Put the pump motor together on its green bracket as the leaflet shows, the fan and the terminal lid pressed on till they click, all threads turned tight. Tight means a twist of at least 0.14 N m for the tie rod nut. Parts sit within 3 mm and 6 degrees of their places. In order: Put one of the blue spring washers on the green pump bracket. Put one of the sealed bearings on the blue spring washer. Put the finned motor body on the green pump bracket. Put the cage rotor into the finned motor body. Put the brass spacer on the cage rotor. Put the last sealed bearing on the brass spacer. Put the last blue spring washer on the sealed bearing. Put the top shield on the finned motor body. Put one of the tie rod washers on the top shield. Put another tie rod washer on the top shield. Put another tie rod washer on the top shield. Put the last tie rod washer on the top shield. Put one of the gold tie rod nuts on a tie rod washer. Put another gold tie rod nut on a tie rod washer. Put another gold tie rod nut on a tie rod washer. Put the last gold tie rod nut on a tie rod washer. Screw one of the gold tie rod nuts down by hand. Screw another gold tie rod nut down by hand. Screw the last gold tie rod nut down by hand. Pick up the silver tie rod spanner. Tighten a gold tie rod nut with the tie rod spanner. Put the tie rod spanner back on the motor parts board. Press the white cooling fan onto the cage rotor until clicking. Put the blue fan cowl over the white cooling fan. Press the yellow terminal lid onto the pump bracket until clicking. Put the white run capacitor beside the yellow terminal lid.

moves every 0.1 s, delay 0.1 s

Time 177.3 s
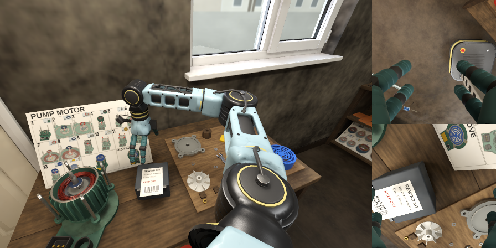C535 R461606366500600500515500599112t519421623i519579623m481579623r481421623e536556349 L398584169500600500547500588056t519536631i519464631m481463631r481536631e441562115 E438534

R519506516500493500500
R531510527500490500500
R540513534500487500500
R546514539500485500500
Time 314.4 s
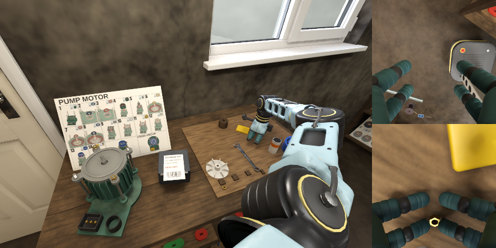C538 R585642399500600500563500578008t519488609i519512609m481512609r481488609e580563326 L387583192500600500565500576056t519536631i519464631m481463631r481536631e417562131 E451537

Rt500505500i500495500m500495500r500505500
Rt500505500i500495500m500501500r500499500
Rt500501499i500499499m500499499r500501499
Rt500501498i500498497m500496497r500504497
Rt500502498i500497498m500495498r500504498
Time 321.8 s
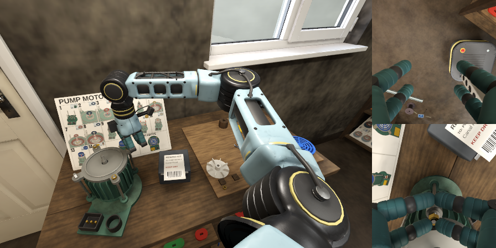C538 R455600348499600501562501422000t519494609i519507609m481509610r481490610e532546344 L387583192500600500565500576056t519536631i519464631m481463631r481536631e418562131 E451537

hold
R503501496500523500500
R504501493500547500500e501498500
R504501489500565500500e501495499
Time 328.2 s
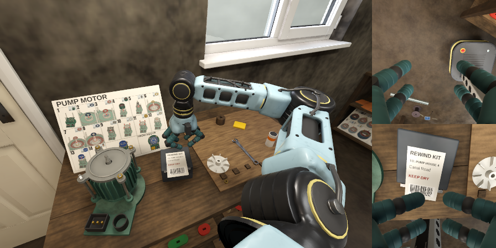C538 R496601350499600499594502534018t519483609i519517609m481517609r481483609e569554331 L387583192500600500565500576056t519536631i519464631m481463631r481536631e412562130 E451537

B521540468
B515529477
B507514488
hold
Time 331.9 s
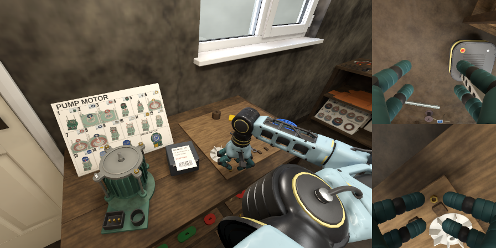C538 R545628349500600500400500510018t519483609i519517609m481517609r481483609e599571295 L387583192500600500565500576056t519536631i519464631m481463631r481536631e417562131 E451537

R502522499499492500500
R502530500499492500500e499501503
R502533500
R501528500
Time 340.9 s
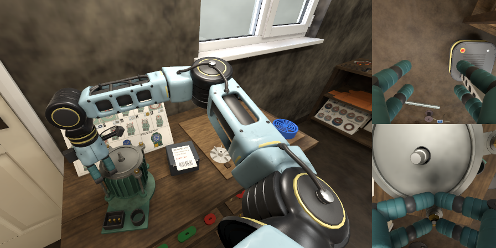C538 R440600321500600502560502420000t519494609i519507609m481509609r481490610e514538339 L387583192500600500565500576056t519536631i519464631m481463631r481536631e418562131 E451537

R502501487500577500500e494491495
R499501487500578500500e492492495
R497501488499578500500e491492494
R494501489499578500500e490491493
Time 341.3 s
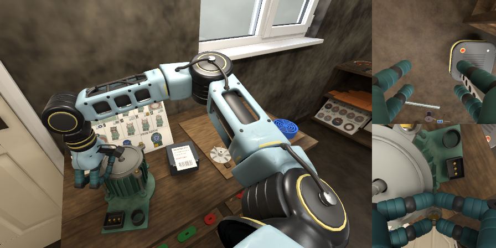C538 R440600318502600502481502402000t519494609i519507609m481509609r481490610e513536338 L387583192500600500565500576056t519536631i519464631m481463631r481536631e418562131 E451537

R492501491499578500500e489493493
R490501493499578500500e489492492
R489501495499578500500e489492492
R488501498499578500500e490492492
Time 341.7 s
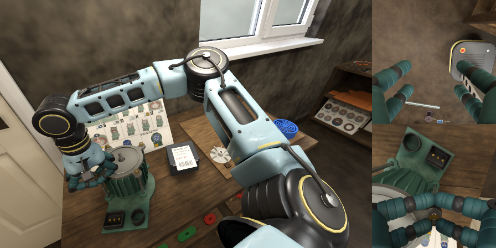C537 R439600315502600500419502441000t519494609i519507609m481509609r481490610e510533336 L387583192500600500565500576056t519536631i519464631m481463631r481536631e418562131 E451537

R488501501500578500500e491492492
R489501504500578500500e492492493
R490501506500578501500e494491493
R492501508500578501500e495491493
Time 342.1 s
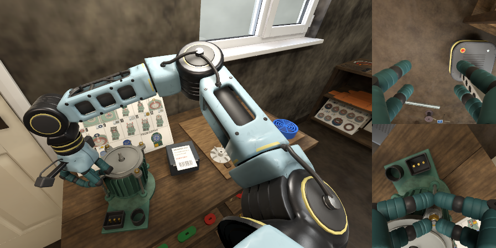C538 R435600314502600498402502522000t519494609i519507609m481509609r481490610e507530333 L387583192500600500565500576056t519536631i519464631m481463631r481536631e418562131 E451537

R493501510500578501500e497490493
R496501511500578501500e498489493
R498500512500578501500e499488493
R501500513500578501500e502491496
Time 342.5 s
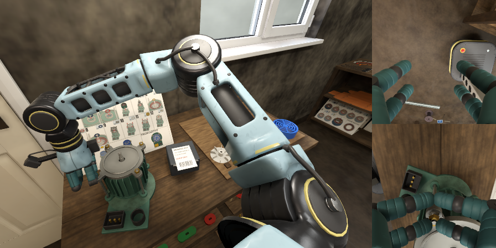C538 R432600317499600498462502592000t519494609i519507609m481510609r481490609e505527330 L387583192500600500565500576056t519536631i519464631m481463631r481536631e418562131 E451537

R504500513500578501500e504496500
R506501512501578500500e505494499
R508501510501573500500e504492497
R507501507501554500500e503492496
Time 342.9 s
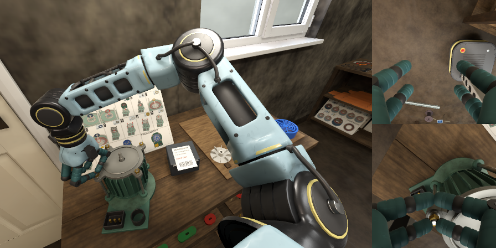C538 R432600320498600499535502594000t519494609i519507609m481510609r481490610e507524330 L388583192500600500565500576056t519536631i519464631m481463631r481536631e418562131 E451537

Re501495497
R503500501500513500500
hold
hold
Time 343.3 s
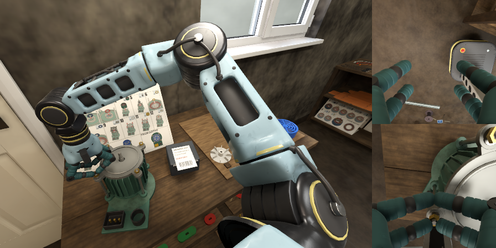C538 R433600322498600501580501560000t519494609i519507609m481510609r481490610e507522329 L387583192500600500565500576056t519536631i519464631m481463631r481536631e418562131 E451537

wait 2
Rt500498500i500501500m500499499r500501499
Rt500493500i500506500m500504499r500496499
Rt500490500i500509500m500507499r500493499
Ri500509500m500507500r500493500
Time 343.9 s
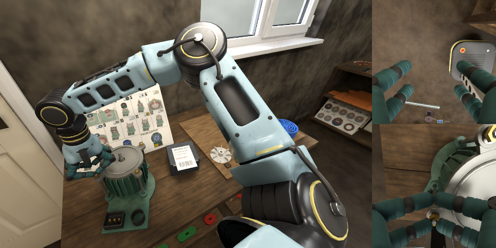C538 R433600322498600500581501559000t519492609i519508609m481510609r481490609e507522329 L387583192500600500565500576056t519536631i519464631m481463631r481536631e418562131 E451537

hold
hold
Ri500501500
hold
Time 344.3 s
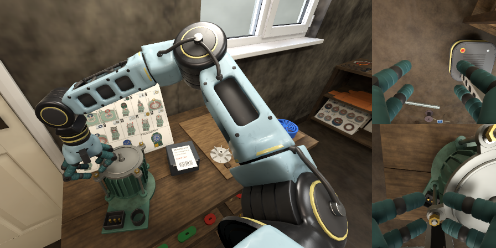C538 R433600322498600501581501559018t519483609i519517609m481517609r481483609e507522329 L387583192500600500565500576056t519536631i519464631m481463631r481536631e418562131 E451537

hold
R501491501
R501482501
R501473500
R502470500
R502476500
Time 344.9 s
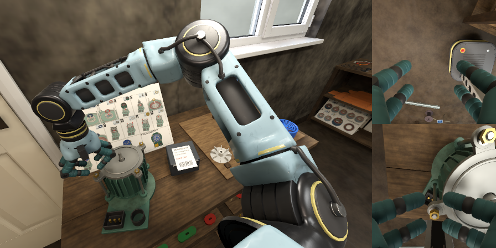C538 R433596322498600501581501559018t519483609i519517609m481517609r481483609e508521328 L388583192500600500565500576056t519536631i519464631m481463631r481536631e418562131 E451537

hold
hold
hold
hold
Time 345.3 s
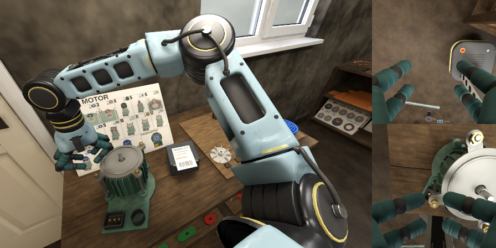C538 R433590322498600501581501559018t519483609i519517609m481517609r481483609e509519328 L387583192500600500565500576056t519536631i519464631m481463631r481536631e418562131 E451537

hold
Rt500494507i500505507m500505507r500494507
Rt500480519i500520519m500520519r500480519
Rt500464522i500537522m500538522r500462522
Rt500460513i500538515m500539515r500462515
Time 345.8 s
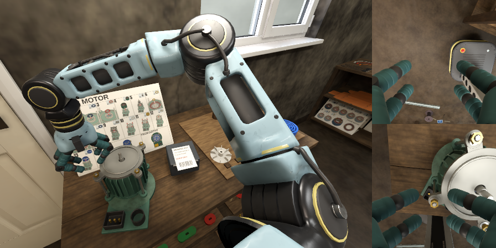C538 R433590322498600501581501559043t519470623i519528622m481528622r481471622e509519328 L387583192500600500565500576056t519536631i519464631m481463631r481536631e418562131 E451537

Rt500474503i500531504m500531504r500469504
Rt500486499
Ri500508499
hold
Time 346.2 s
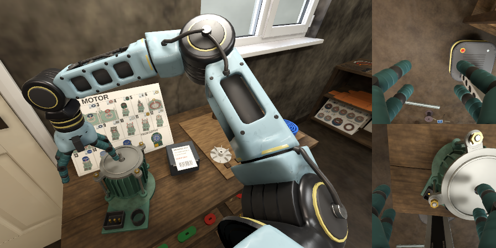C538 R433590322498600501581501559112t518435631i519564631m481564631r481436631e509519328 L387583192500600500565500576056t519536631i519464631m481463631r481536631e418562131 E451537

R501498500t500506500i500494500m500494500r500506500
R501492501500496501500t500512500i500488500m500488500r500512500
R502485502500490501500t500512500i500488500m500488500r500512500
R502484504501477501500t500511500i500489500m500489500r500511500e504499501
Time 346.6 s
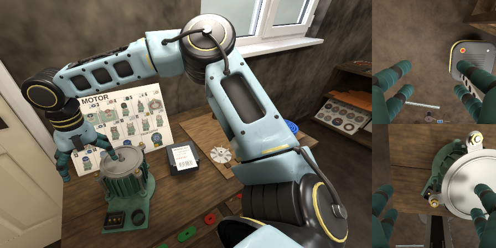C538 R433589323498600501580502561099t518443631i519558631m481557631r481443631e510519328 L387583192500600500565500576056t519536631i519464631m481463631r481536631e418562131 E451537

R502487507501463501500t500511500i500489500m500489500r500511500e504503504
R502493510501449501500t500511500i500489500m500488500r500511500e504508507
R502496512501441501500t500511500i500489500m500489500r500511500e504512510
R502498513501437502500t500511500i500489500m500489500r500511500e505514511
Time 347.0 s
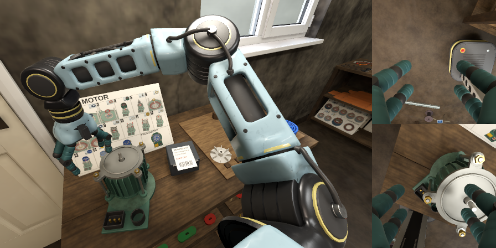C538 R433585325496600500549502587072t518457631i519545631m481544631r481455631e511520329 L387583192500600500565500576056t519536631i519464631m481463631r481536631e418562131 E451537

R502499513501435502500t500511500i500489500m500488500r500511500e504515511
R503499513500434502500t500512500i500489500m500488500r500511500e503516511
R503499513500434502500t500512500i500488500m500488500r500512500e501515509
R503500513499434502500t500513500i500488500m500488500r500512500e500515508
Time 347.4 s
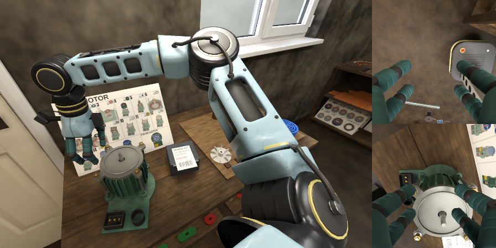C538 R433585329495600498479501598045t518471631i519532632m481531631r481468631e513524332 L387583192500600500565500576056t519536631i519464631m481463631r481536631e418562131 E451537

R502500513499434502500t500506500i500487500m500488500r500513500
R502499513499433502500t500506500i500494500m500494500r500506500
R502499513499433502500i500494500m500495500r500506500
R502500513498433501500t500505498i500494498m500495498r500505498e491512502
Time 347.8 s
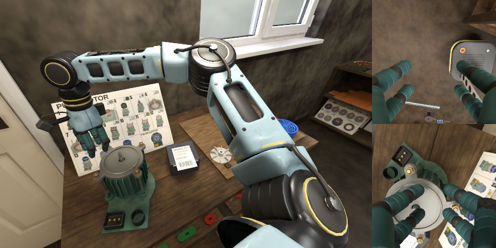C538 R434585333496600493419501559023t518481632i519520632m481520631r481480632e513529335 L387583192500600500565500576056t519536631i519464631m481463631r481536631e418562131 E451537

R502500512498434501500t500501499i500498499m500499499r500502499e489510500
R501500512498434500500i500499500m500499500r500501500e487509498
R501500512498434500500t500499501e486509497
R501500512498433500500e484509496
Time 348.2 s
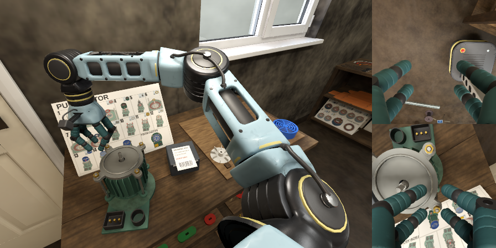C538 R434585337502600490400501490018t518483630i519517631m481517631r481483631e510533335 L387584192500600500565500576056t519536631i519464631m481463631r481536631e418562131 E451537

R502500512498433499500e485508495
R502500512499433499500e485506495
R502500512499433499500e486505495
R502500512499434499500e488505496
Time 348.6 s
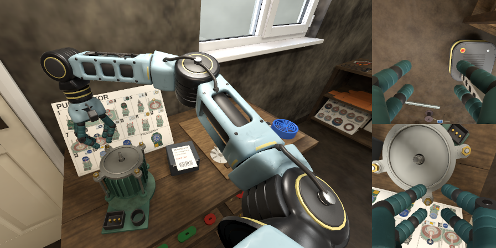C538 R434585340509599492426501433018t518483631i519517631m481517631r481483631e506535334 L388583192500600500565500576056t519536631i519464631m481463631r481536631e418562131 E451537

R502500511499434498500e490504496
R502501511500434498500e493502497
R502501511500433498500e497500498
R502502512501433498500
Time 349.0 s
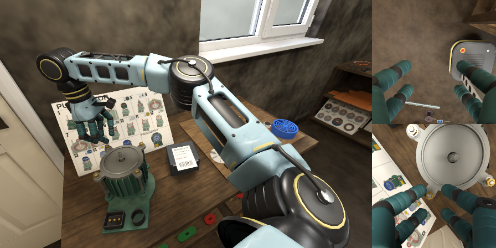C538 R435585345514599500499500400018t518483631i519517631m481517631r481483631e503536333 L388583192500600500565500576056t519536631i519464631m481463631r481536631e418562130 E451537

R502502512501434498500
R502505511501436498500
R503508510501440499500e510503507
R503515508501453499500
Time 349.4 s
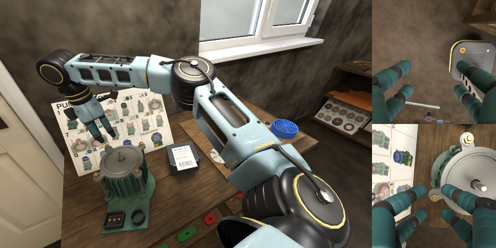C538 R435586349512599510565500424018t518483631i519517631m481517631r481483631e504537334 L388583192500600500565500576056t519536631i519464631m481463631r481536631e418562131 E451537

R503520506501467500500
R502517504501481500500
hold
R501504500
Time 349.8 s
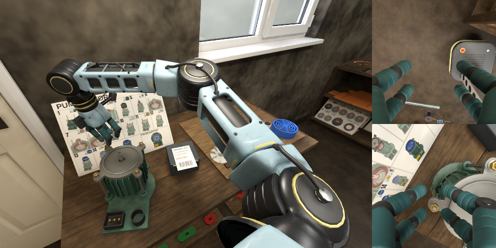C538 R435592351508598515588500453018t518483631i519517631m481517631r481483631e507539336 L387583192500600500565500576056t519536631i519464631m481463631r481536631e418562130 E451537

hold
hold
hold
R500503501500495500500
R499507501500489500500
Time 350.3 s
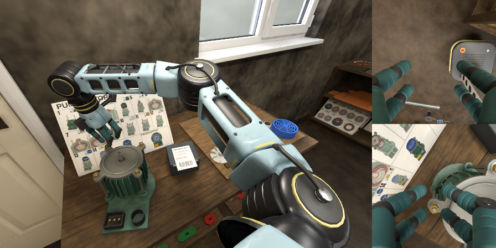C538 R435592351508598516589500454018t518483631i519517631m481517631r481483631e507539336 L388583192500600500565500576056t519536631i519464631m481463631r481536631e418562131 E451537

R498510502500485500500
R498511502500484500500
R499508501500488500500
hold
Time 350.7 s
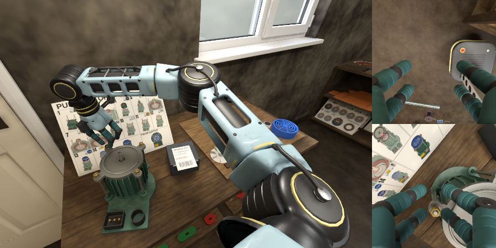C538 R434594351506598517593500464018t518483631i519517631m481517631r481483631e507541337 L388583192500600500565500576056t519536631i519464631m481463631r481536631e418562131 E451537

hold
hold
hold
Rt500505500i500495500r500505500
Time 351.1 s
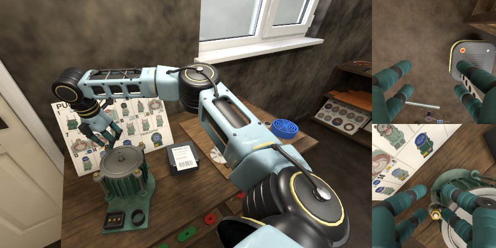C538 R433596351505598517596500472018t518483631i519517631m481517631r481483631e507541337 L388583192500600500565500576056t519536631i519464631m481463631r481536631e418562131 E451537

hold
Rt500505500i500494500r500505500
Rt500505500i500494500r500505500
Rt500505500i500494500r500505500
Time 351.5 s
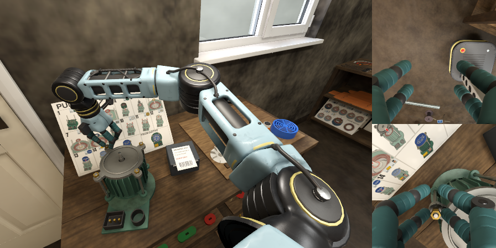C538 R433596351505598517596500472007t518489631i519512631m481517631r481488631e507541337 L388583192500600500565500576056t519536631i519464631m481463631r481536631e418562131 E451537

Rt500506500i500494500r500501500
R502500500t500501499i500498499m500498499r500503499
Rt500504497i500493496m500490497r500510496
R502500500500504500500t500510494i500483490m500481492r500520490
R505500497500524500500t500516491i500476484m500473486r500528483e495498497
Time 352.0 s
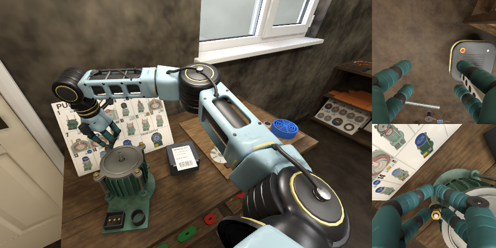C538 R433596351505598517596500472000t518493630i519507631m481516631r481489632e507541337 L388583192500600500565500576056t519536631i519464631m481463631r481536631e418562130 E451537

R508500494500547500500t500510495i500483491m500481492r500520490e492496495
R509499490500565501500t500503499i500494497m500492497r500510496
R508499488500575500500t500499501i500500499m500498500r500504499
R506499487500578500500t500499500i500500499
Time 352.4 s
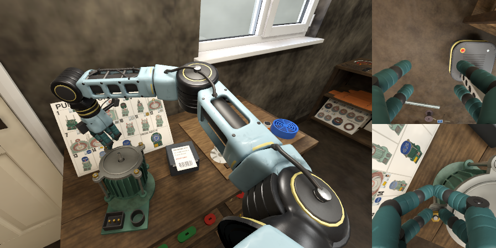C538 R435596350509598515584500445000t518494629i519505630m481514630r481491631e506540335 L388583192500600500565500576056t519536631i519464631m481463631r481536631e418562130 E451537

R503499487499580500500m500497499e490503496
R502500488500580500500e494501497
R500500489500580500500t500507497i500489495m500487495r500516492e497500498
R499500489499579500500t500513493i500480489m500477489r500526486e500502501
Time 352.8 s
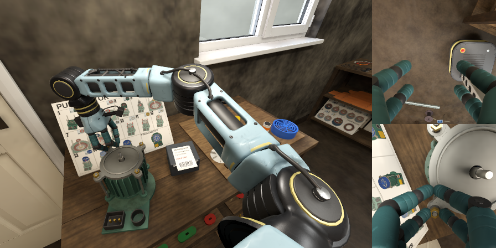C538 R437596347517599501503500400000t518492630i519507629m481514631r481488632e504541335 L388584192500600500565500576056t519536631i519464631m481463631r481536631e418562130 E451537

R496499490499579500500t500513493i500480488r500526485e503502502
R494499491499579500500t500506497i500490495m500488494r500517492e506500503
R492499493499579500500t500499500i500501500m500498499r500507497e509497503
R491499495499579500500t500498500i500502500m500499499r500506497
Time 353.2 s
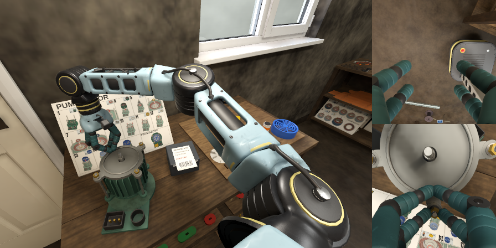C538 R435597343512599488426500433000t518494629i519505629m481513630r481489631e505541335 L388583192500600500565500576056t519536631i519464631m481463631r481536631e418562130 E451537

R490500497500580501500t500498500
R490500500500580501500
R491500502500580501500t500507497i500490495m500488495r500517492e515492504
R492500505499579501500t500514493i500480489m500478489r500526486e513491503
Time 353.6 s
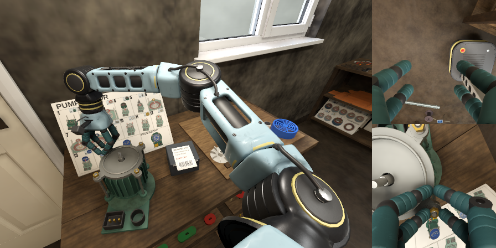C538 R432596342498599484401500514000t518491629i519507629m481514630r481488631e508540337 L387583192500600500565500576056t519536631i519464631m481463631r481536631e418562130 E451537

R492499507499579501500t500515492i500478486m500475486r500530483e511486500
R494499508499579501500t500508497i500486493m500483493r500522490
R496499510500579501500t500502500i500496499m500493498r500512496
R499500511500579501500t500497501i500503501m500499500r500506498
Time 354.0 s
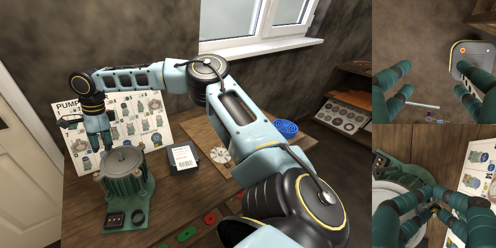C538 R429597344486599491447500585000t518494628i519504628m481512630r481489631e512537338 L387583192500600500565500576056t519536631i519464631m481463631r481536631e418562131 E451537

R501500511501580501500e499483493
R503500511501580501500e495482491
R505500510501580501500t500507497i500490495m500488495r500516493e491482489
R507500509500579501500t500514493i500480489m500478489r500526486e488484488
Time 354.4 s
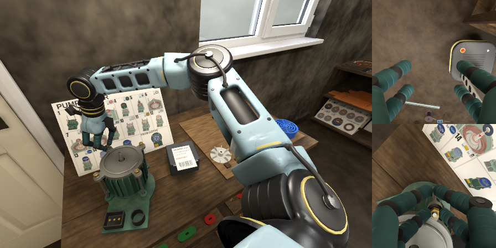C538 R428596348484599505531500595000t518491629i519507629m481514630r481488631e513532336 L387583192500600500565500576056t519536631i519464631m481463631r481536631e418562131 E451537

R509500508500575501500t500515492i500478486m500474486r500529483e486486488
R508499505501555500500t500508496i500487493m500483492r500521489
R506499503501532500500t500501500i500497499m500492497r500511495
Rt500497501i500503501m500499499r500505498
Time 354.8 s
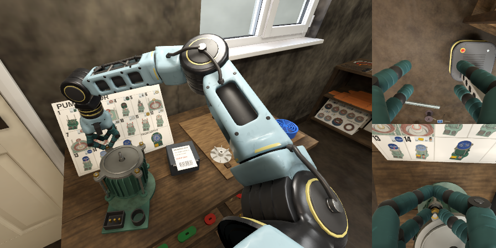C538 R431597350492599515590500543000t518494628i519504628m481513630r481490631e510527333 L387583192500600500565500576056t519536631i519464631m481463631r481536631e418562131 E451537

Ri500503501
hold
Rt500507497i500491495m500487495r500516493
Rt500514493i500481489m500478489r500526486
